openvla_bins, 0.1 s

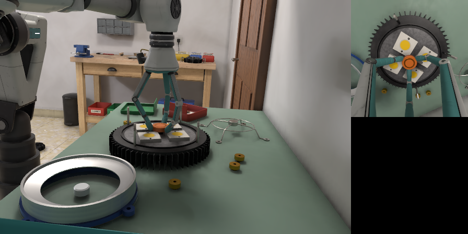R -38 25 741, -3 96 28, 96 -5 27, 36, tips 0 -25 197, 21 12 198, -21 11 198. Base. Camera 294, 4 -96 -28

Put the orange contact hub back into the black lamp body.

128 127 128 128 128 128 52 128 128 128 128 128 128 128 128 128 128 128 128
